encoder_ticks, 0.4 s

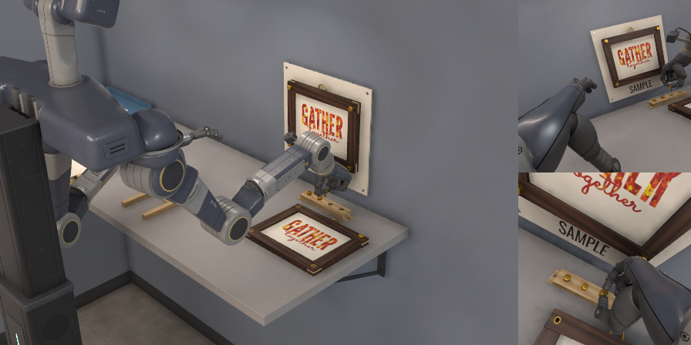R joints -9 47 9 56 3 -65 4, 688 -115 975, 1 21 -98, 100 0 1, 3, tips 18 34 106, 19 58 108, 6 44 63, -10 42 56, -22 42 51. L joints 25 -4 -5 108 60 -51 -36, 508 181 1033, 52 -48 -70, -81 0 -59, 96, tips 15 36 106, 21 -129 107, 4 -130 108, -12 -131 104, -31 -125 83. Torso joints 689. Base. Camera -626 -1316 1964, 59 66 -46, 74 -68 -3
1948,2581,2151,2689,2083,1311,2091,3,18,34,106,19,58,108,6,44,63,-10,42,56,-22,42,51,2330,2005,1995,3282,2735,1473,1637,96,15,36,106,21,-129,107,4,-130,108,-12,-131,104,-31,-125,83,689,0,0,2048

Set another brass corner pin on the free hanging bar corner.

1884,2458,2139,2878,2060,1273,2161,0,18,38,104,19,51,104,6,45,63,-10,43,55,-22,41,51,2329,2006,1995,3281,2734,1474,1638,96,15,37,105,21,-130,107,4,-130,108,-12,-131,104,-30,-124,84,689,0,0,2048
